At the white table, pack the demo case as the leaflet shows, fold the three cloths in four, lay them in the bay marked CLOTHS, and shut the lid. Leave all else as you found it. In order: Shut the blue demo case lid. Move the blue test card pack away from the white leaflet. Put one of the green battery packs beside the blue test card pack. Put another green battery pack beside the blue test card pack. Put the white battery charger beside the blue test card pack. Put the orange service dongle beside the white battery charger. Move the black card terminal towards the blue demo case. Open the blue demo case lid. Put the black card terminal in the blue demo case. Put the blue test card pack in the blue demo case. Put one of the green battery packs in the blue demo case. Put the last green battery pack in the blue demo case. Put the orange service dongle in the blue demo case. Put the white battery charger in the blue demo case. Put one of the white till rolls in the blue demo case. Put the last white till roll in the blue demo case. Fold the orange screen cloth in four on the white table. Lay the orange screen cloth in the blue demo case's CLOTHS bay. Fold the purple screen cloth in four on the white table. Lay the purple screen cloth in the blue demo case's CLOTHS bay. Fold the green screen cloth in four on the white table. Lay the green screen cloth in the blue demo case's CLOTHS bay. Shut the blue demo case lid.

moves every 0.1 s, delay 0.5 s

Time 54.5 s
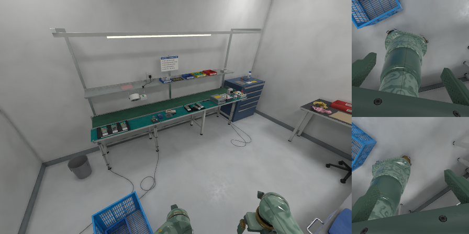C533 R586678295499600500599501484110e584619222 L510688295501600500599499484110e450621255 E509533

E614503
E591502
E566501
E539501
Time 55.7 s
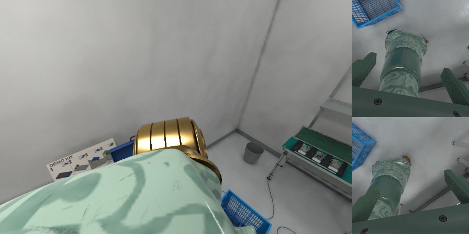C534 R585677158500600501506501400110e514618144 L568688232500600499506499400110e516620282 E586534

E457512
E424522
E394531
E377536
E374537
E388533
E417525
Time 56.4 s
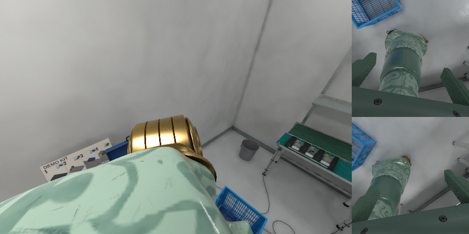C535 R587677161500600501510501400110e517618144 L568688234500600499510499400110e515620282 E584535

E452514
hold
hold
hold
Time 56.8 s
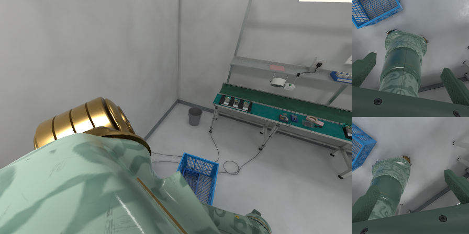C544 R609673215499600501558501418110e556615165 L555684269501600499558499418110e485616284 E554544

hold
hold
hold
E496500
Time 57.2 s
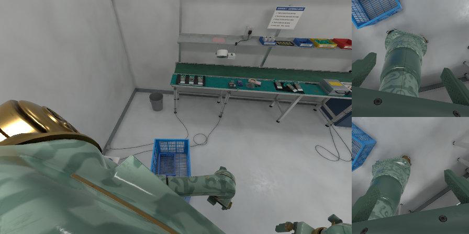C548 R608672246499600501578501437110e571613184 L542682283501600499578499437110e470615279 E538548

E478502
E448503
E414505
E388507
E375508
E378507
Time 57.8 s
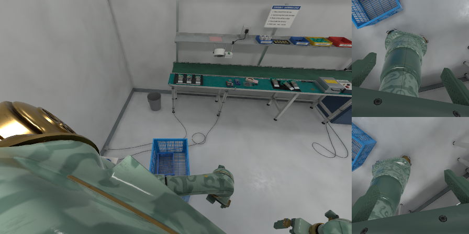C549 R608672249499600501580501439110e572613186 L541682284501600499580499439110e469614278 E537549

E396506
E428504
hold
hold
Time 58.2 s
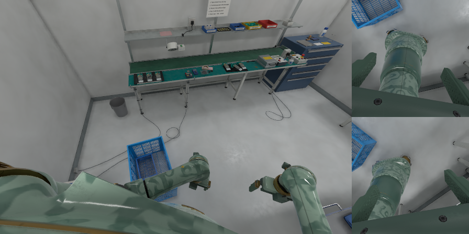C550 R593671288499600500596501473110e583612216 L518682296501600500596499473110e454614264 E515550

hold
hold
hold
hold
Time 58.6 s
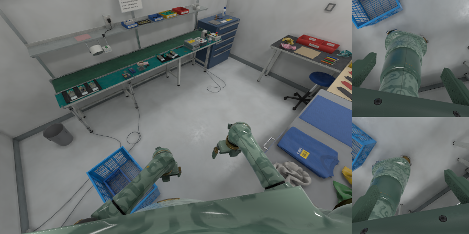C551 R560671322499600500599501516110e581612252 L489681298501600500599499515110e444613242 E490551

hold
B500500501
B500500504
B500500510
B500500515
B500500520
B500500525
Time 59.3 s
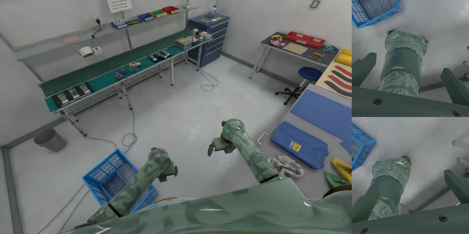C551 R557671324499600500598501519110e581612255 L486681298501600500598499519110e443613240 E488552

B500500531
B500500536
B500500541
B500500544
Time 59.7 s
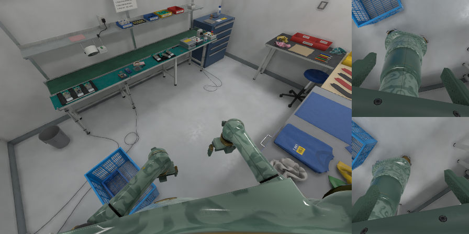C551 R557671324499600500598501519110e581612254 L486681298501600500598499519110e443613240 E488552

B500500548
B500500553
B500500557
B500500560
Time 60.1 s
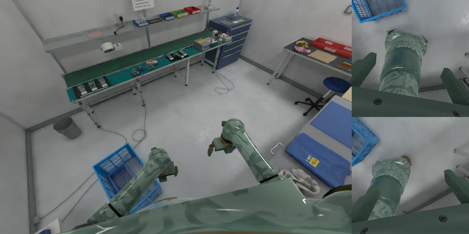C551 R557671324499600500598501519110e581612254 L486681298501600500598499519110e444613241 E488552

B500500564
B500500567
B500500572
B500500573
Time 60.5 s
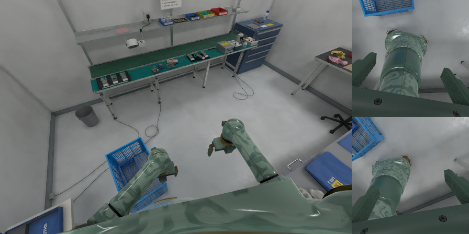C551 R557671324499600500598501519110e581612253 L486681298501600500598499519110e444613241 E488552

B500500575
B500500578
B500500580
B500500582
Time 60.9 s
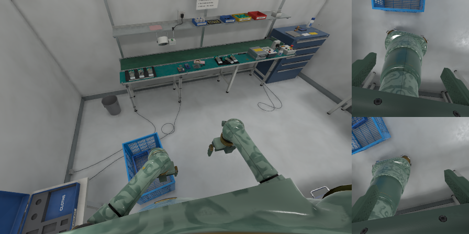C551 R557671324499600500598501519110e581612253 L486681298501600500598499519110e444613241 E488552

B500500583
B500500584
B500500583
B500500584
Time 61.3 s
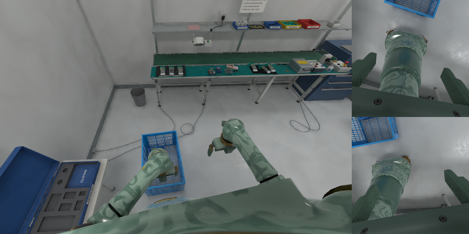C551 R557671324499600500598501519110e581612252 L486681298501600500598499519110e444613242 E488552

B500500583
B500500584
B500500583
B500500581
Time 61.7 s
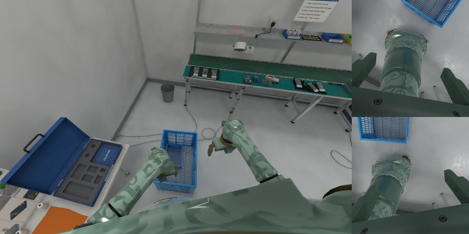C551 R557671323499600500598501519110e581612252 L486681298501600500598499519110e444613242 E488552

B500500580
B500500579
B500500577
B500500573
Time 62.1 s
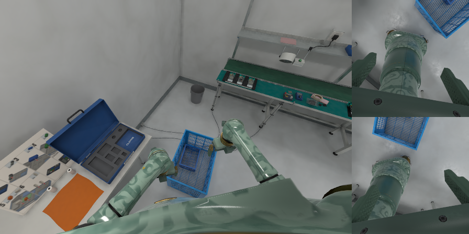C551 R557671324499600500598501519110e581612252 L486681298501600500598499519110e444613242 E488552

B500500571
B500500569
B500500565
B500500563
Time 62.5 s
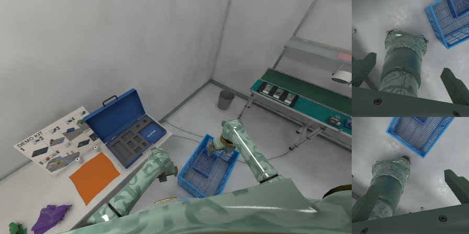C551 R557671324499600500598501519110e581612253 L486681298501600500598499519110e444613241 E488552

B500500559
B500500554
B500500551
B500500546
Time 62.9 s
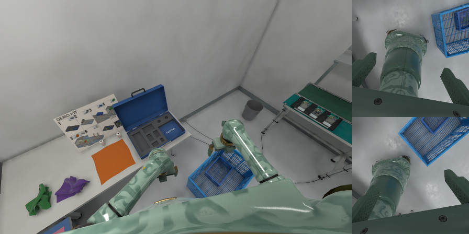C551 R557671324499600500598501519110e581612253 L486681298501600500598499519110e444613241 E488552

B500500542
B500500538
B500500533
B500500528
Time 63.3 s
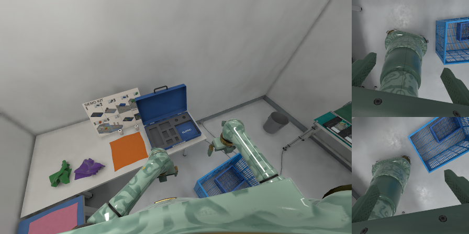C551 R557671323499600500598501519110e581612253 L486681298501600500598499519110e444613241 E488552

B500500523
B500500518
B500500512
B500500507
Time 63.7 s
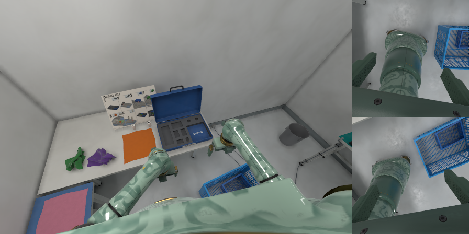C551 R557671324499600500598501519110e581612254 L486681298501600500598499519110e444613241 E488552

hold
hold
hold
R500499500 L500499500
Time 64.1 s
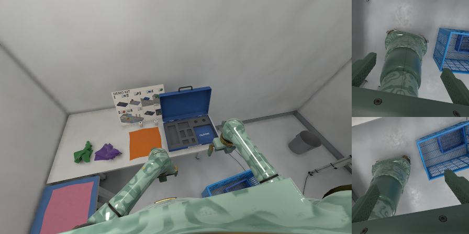C551 R557671324499600500598501519110e581612255 L486681298501600500598499519110e443613240 E488552

Re500505500 Le500505498
Re500511500 Le501511497
R500499499e500514500 Le501515496
Re499516500 Le502517496
Re498518501 Le503518496
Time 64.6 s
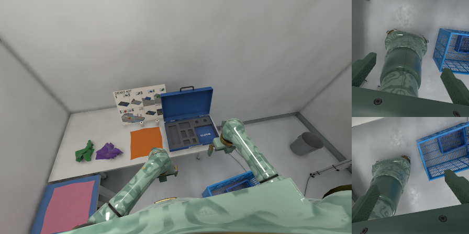C551 R557671324499600500598501519110e581612255 L486681298501600500598499519110e443613240 E488552

Re498519501 Le504519497
Re498518502 Le504518497
R500500500e498515502 Le504515498
Re499512502 L500500500e504512498
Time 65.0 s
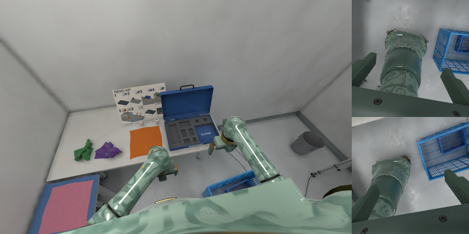C551 R558666323499600500598501519110e581611255 L486677297501600500598499519110e444613239 E488552

R499501500 Le503508499
hold
hold
hold
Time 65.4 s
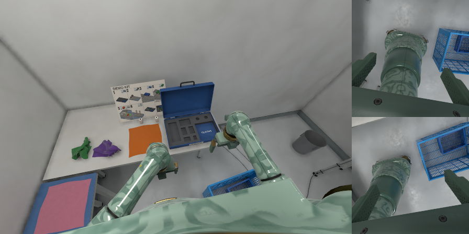C551 R558658323499600500598501519110e580611255 L486669297501600500598499519110e445613237 E488552

hold
hold
Le490500506
Le483499512
hold
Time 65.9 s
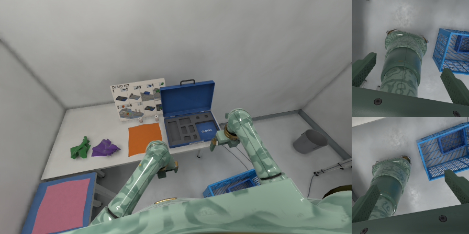C551 R557655323499600500598501519110e580612255 L486666297501600500598499519110e446614236 E488552

hold
hold
hold
B502500500
B504500501
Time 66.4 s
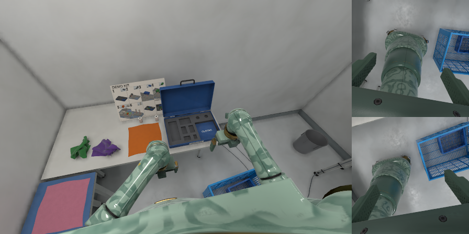C551 R557655323499600500598501519110e580612256 L486666297501600500598499519110e442614239 E488552

B508500501
B511499500
R500500501 B514499500
B518499500
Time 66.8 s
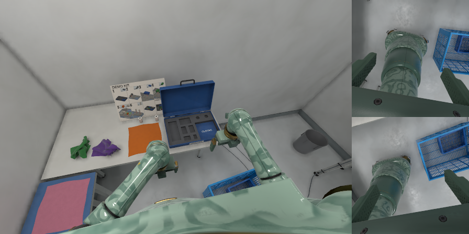C551 R557655323499600500598501519110e580612256 L486666297501600500598499519110e442614239 E488552

B520499500
B523499501
B525499501
B527499500
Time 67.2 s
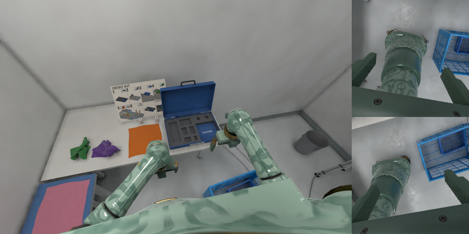C551 R557655323499600500598501519110e580612256 L486666297501600500598499519110e442614240 E488552

B529499500
B530499501
B532499501
B533499501
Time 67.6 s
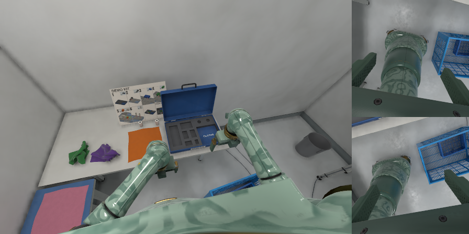C551 R557655323499600500598501519110e579612257 L486666297501600500598499519110e442614241 E488552

B533499501
B533498500
B532498500
B532499501
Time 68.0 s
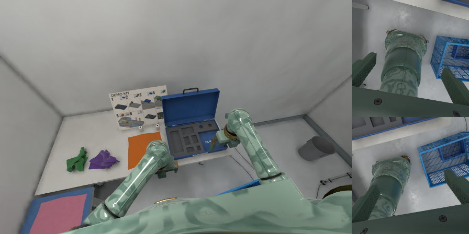C551 R557655323499600500598501519110e579612257 L486666297501600500598499519110e442614241 E488552

B530499501
B529499501
B528499501
B527499500
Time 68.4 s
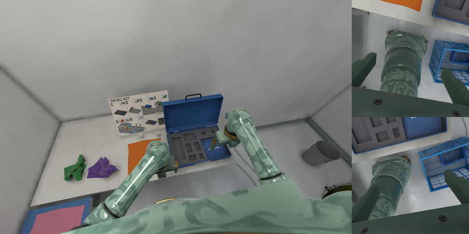C551 R558655323499600500598501519110e580612255 L486666297501600500598499519110e442614239 E488552

B524499500
B521499500
B518499501
B515499501
